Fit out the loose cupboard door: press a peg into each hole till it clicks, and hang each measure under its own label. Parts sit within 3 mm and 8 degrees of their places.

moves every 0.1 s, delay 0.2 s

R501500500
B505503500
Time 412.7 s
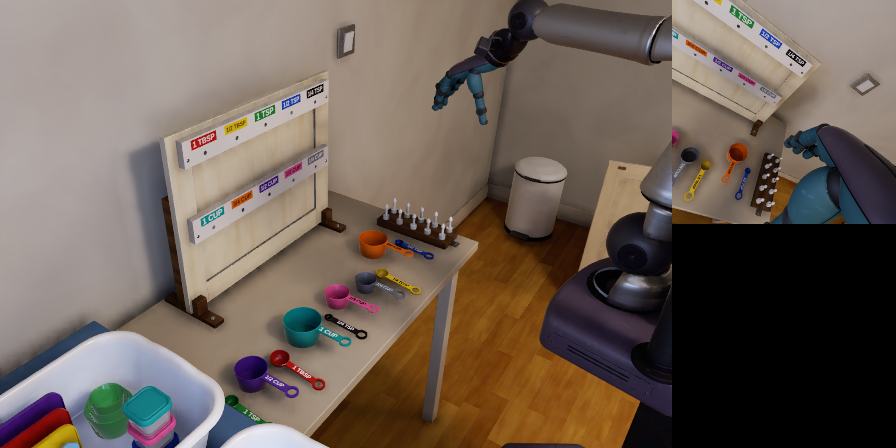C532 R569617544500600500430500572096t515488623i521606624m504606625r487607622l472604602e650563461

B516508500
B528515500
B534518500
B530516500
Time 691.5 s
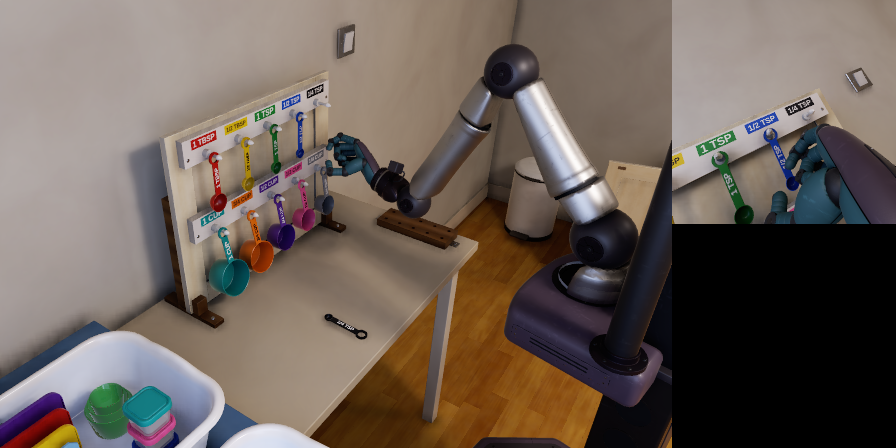C532 R497651559401509509502444583014t517525606i518565607m506544573r490540565l479539559e585587517

R505518479516481488500t501511497i502490496m500500498r500500499l500501498
R505520478516482488500t500502500i500501500m500501500r501500500l500500499
R505521477516482488500i499503501
R504521476516482488500m500500501r500500501
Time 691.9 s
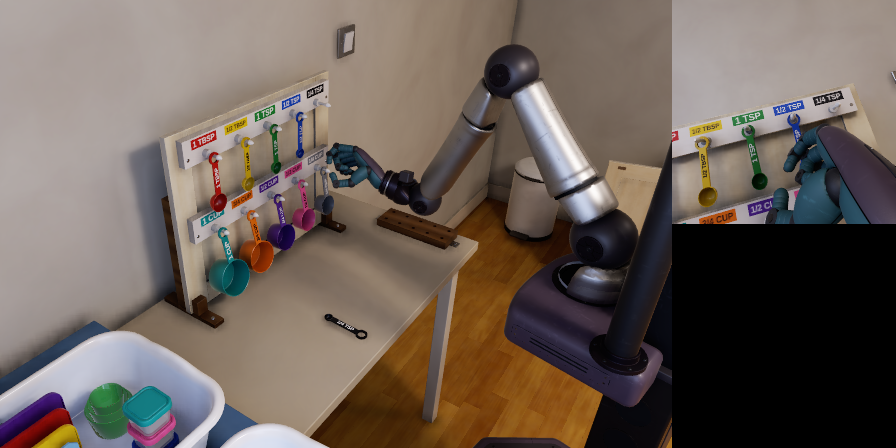C532 R498656552403522491478432570006t518530605i519561606m506543573r490540565l478539559e585587518

R504522475515481488500
R504523475515481488500
R505524475515481488500e491503495
R505525475516482488500
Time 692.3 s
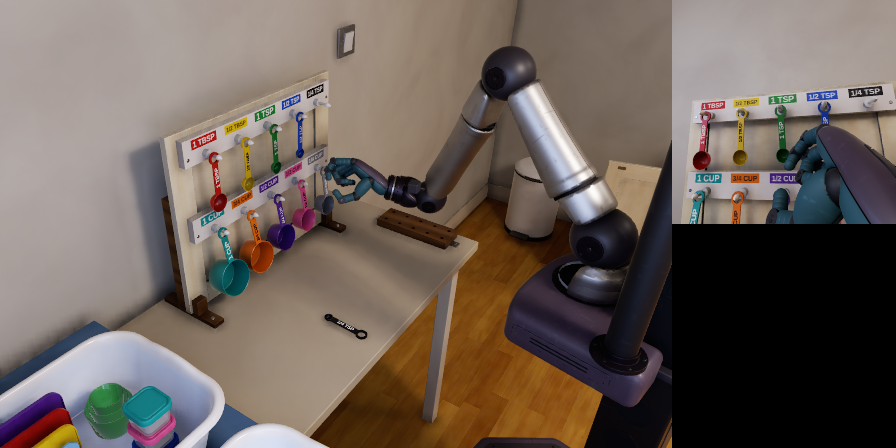C532 R500664544410537478457426552012t517528606i517566608m506543574r490540566l478539559e584588518

R505526474516482488500
R504527474516482488500
R504527474516481488500
R504527474516481488500
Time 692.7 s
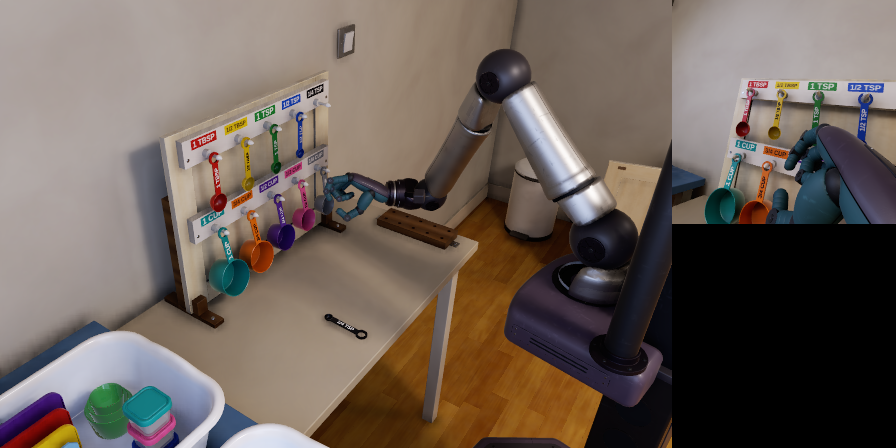C532 R501673535421553469439426529012t517528606i517566608m506543574r490540566l478539559e582589516

R505528474516481488500
R505528474516482488500
R504528474515482488500
R504528475516482488500
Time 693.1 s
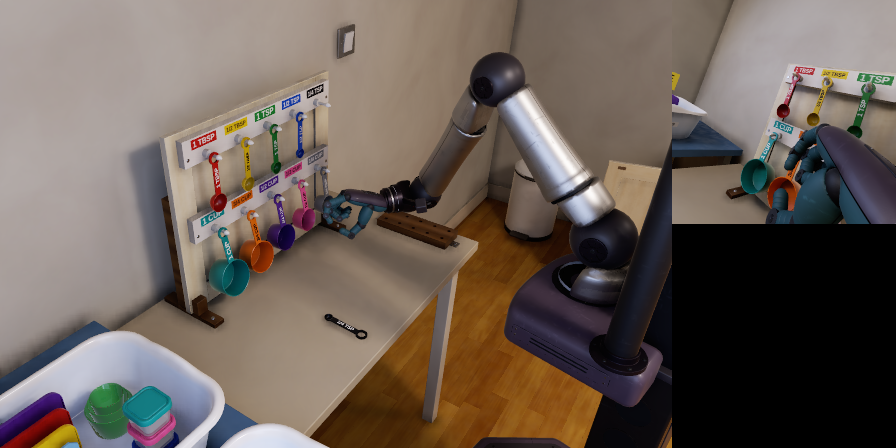C532 R503682527436568465426432503012t517528606i517566608m506543574r490540566l478539559e578590514

R504528476516482488500
R504528476516481488500
R504528477516481488500
R503528478516481488500
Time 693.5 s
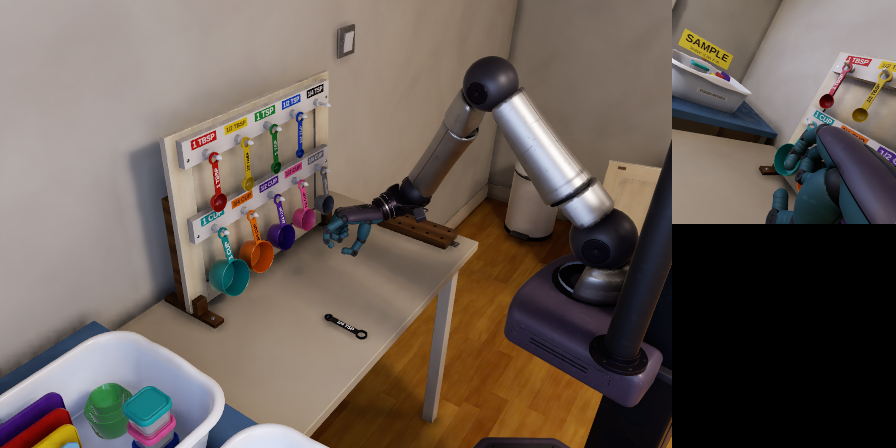C532 R504692519453581466420444477012t517528606i517566608m506543574r490540566l478539559e574590510

R503527479516482488500
R503527480516482488500
R503526481516482488500
R502526483516482488500
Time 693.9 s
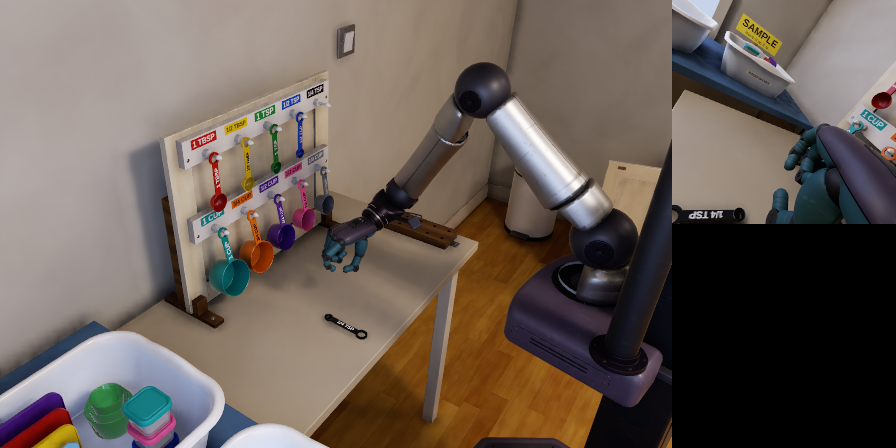C532 R505701513470592474421461453012t517528606i517566608m506543574r490540566l478539559e570592505

R502525485516481488500
R502527486515481489500
R502529487515482489500
R501531490513485491500
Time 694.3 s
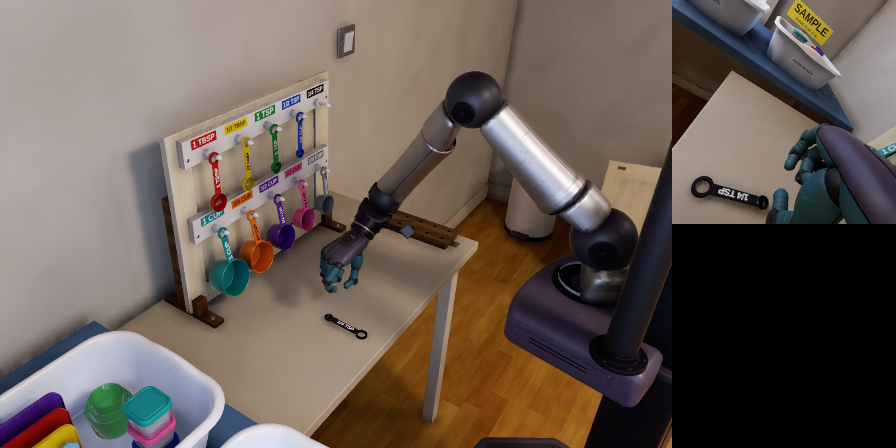C532 R506710508487598486429481432012t517528606i517566608m506543574r490540566l478539559e565594498

R501531493511488492500
R501523497
hold
hold
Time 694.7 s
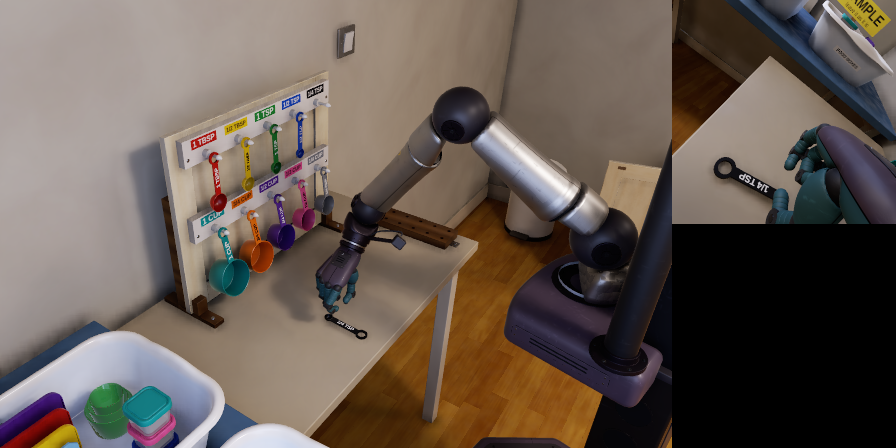C532 R507720505499600498440498420012t517528606i517566608m506543574r490540566l478539559e559599492

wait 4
R501499499
R500499499
hold
hold
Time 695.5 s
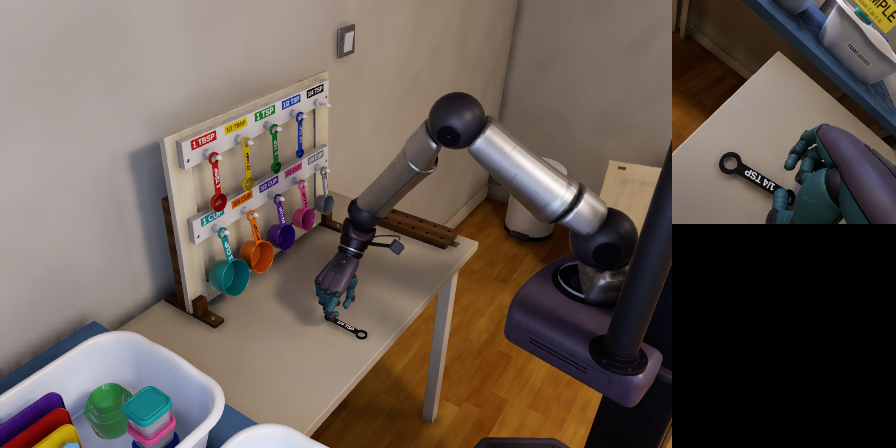C532 R507722505500600500441500419012t517528606i517566608m506543574r490540566l478539559e557601491

hold
R501506500500499500500
R501514499
R501521499
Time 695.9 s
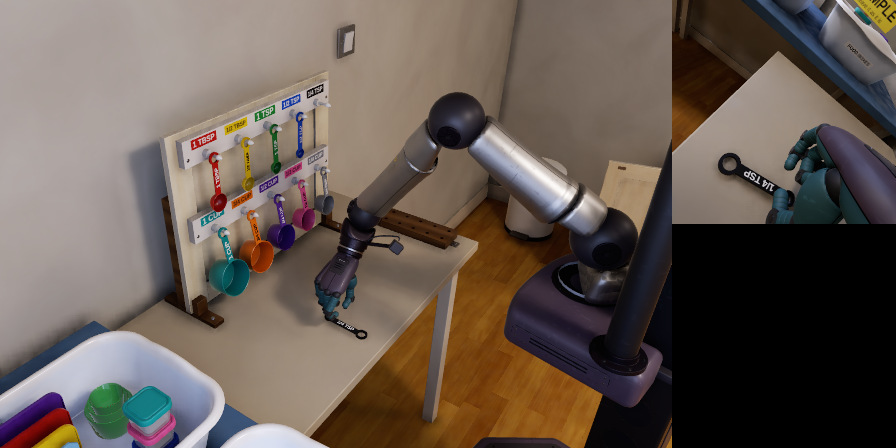C532 R507722505500600500441500419012t517528606i517566608m506543574r490540566l478539559e557601491

R501523499
R501522499
R501519500
hold
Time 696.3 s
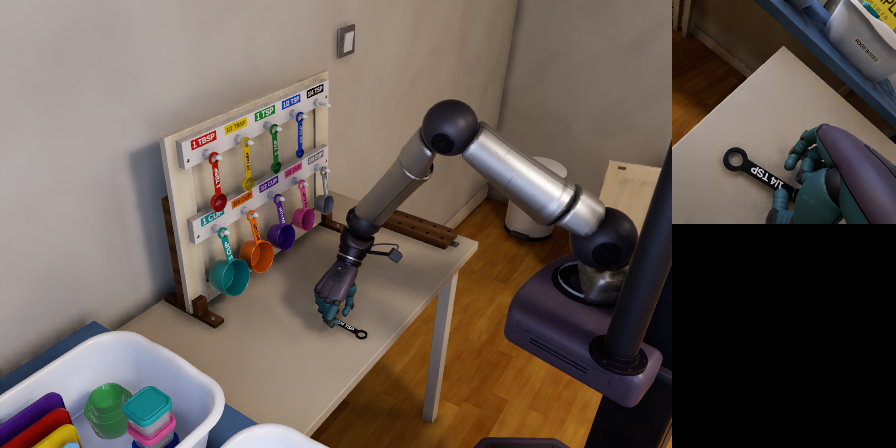C532 R507729504500600500442500418012t517528606i517566608m506543574r490540566l478539559e555604492

R502506500
hold
hold
hold
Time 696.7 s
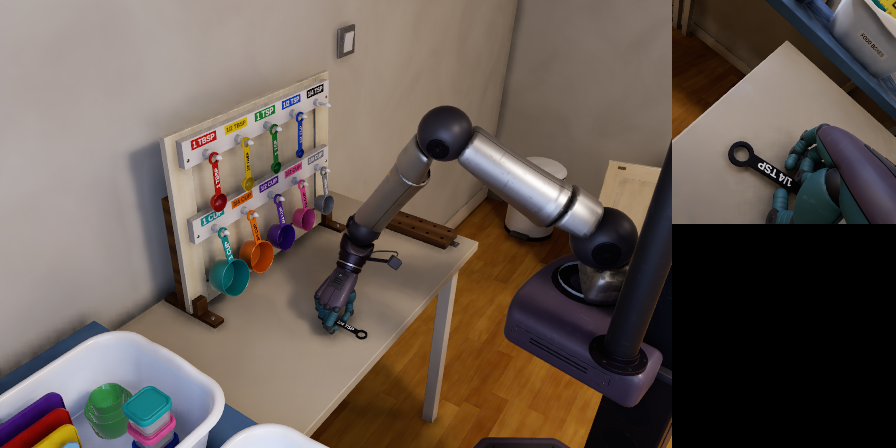C532 R507732504500600500442500419012t517528606i517566607m506543574r490540566l478539559e553608493

Rt500505500i500496501
hold
Ri500496501
Ri500495500
Rt500501500
Rt500498500i500496500
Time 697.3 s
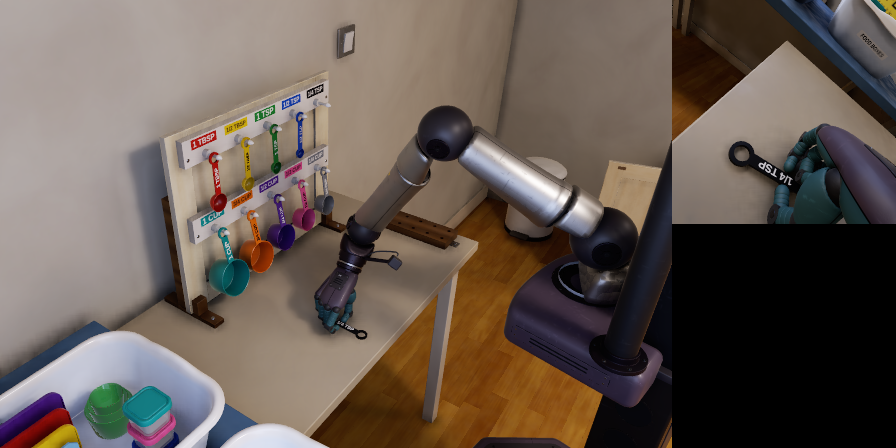C532 R507732504500600500442500419006t517532606i518562607m506543574r490540566l478539559e553608493

Rt500499500i500499500
Rt501502499i501498499m500500498r500500498l501500499
R501494500t501503498i500498499m500500497r500500497l501500497
R501482500t500504498i500497499m500500497
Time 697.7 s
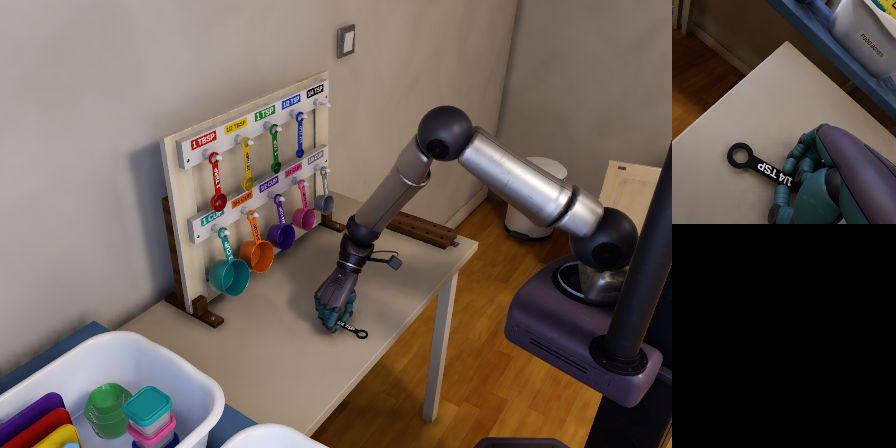C532 R507732504500600500442500419005t517531606i518559607m506543574r490540566l478539559e553608493

R501470501498502502500t500503499m500500497r500500497l501500497
R502463504494507504500i501496499m500500497r500500497
R503463508490512507500m500500497l500500498
R504466511487515508500t500503499m500500497r500500497l500501498
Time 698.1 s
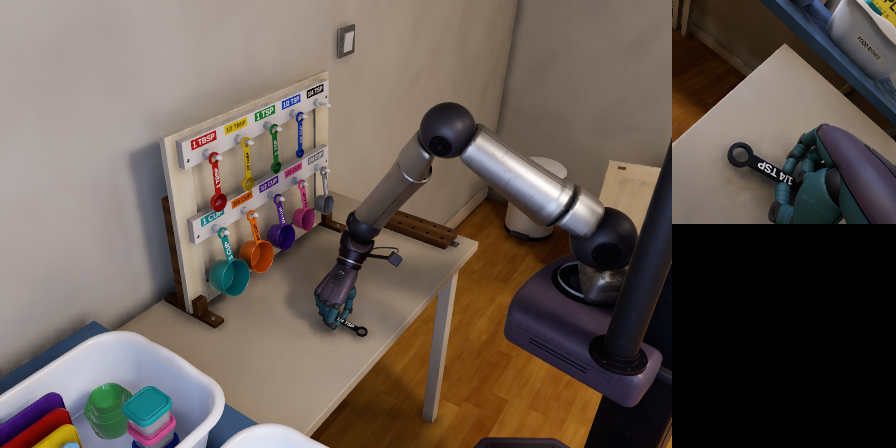C532 R507729504500600500442499419002t518534605i518559607m507543570r490540563l479539556e554605493

R504470514486517509500m500500497
R504472515485517510500
R504474518485518511500m500501498r500501499l500501499
R505475519484518511500
